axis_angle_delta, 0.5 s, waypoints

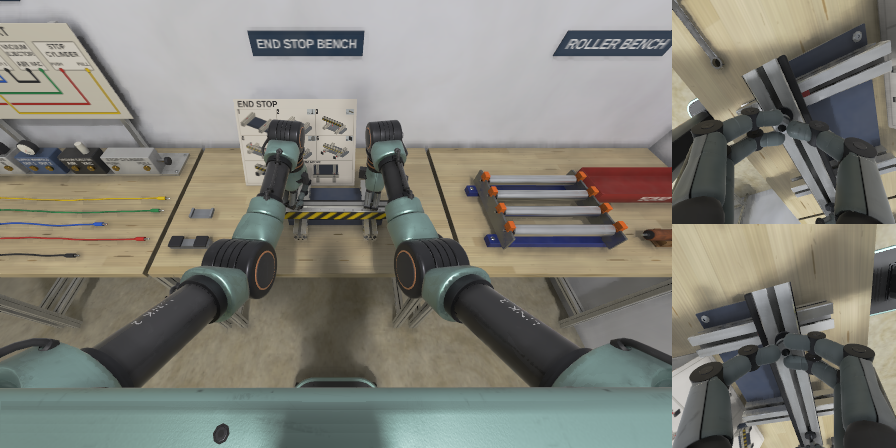R 632 -108 978, 0 0 -100, -98 19 0, 2, tips 0 -12 129, 12 8 131, -12 7 131. L 632 111 979, 1 0 -100, 88 -47 1, 2, tips 0 11 129, 12 -9 130, -12 -6 130. Base. Head 0 54. Camera 128 0 1572, 58 0 -81, 0 -100 0

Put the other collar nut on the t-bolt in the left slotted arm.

right position: 0.0 0.0 0.0; rotation: 0.22 0.46 -0.86 0.4; gripper: 0.0; thumb: 0.0 0.3 -0.2; index: 0.0 -0.3 -0.2; middle: 0.0 -0.3 -0.3
left position: 0.0 0.0 -0.5; rotation: 0.03 1.00 0.01 0.5; gripper: 0.0; thumb: 0.0 -0.3 -0.1; index: 0.0 0.6 -0.4; middle: 0.0 0.3 -0.2
base: 0.0 0.0 0.0
head: -0.1 -0.1
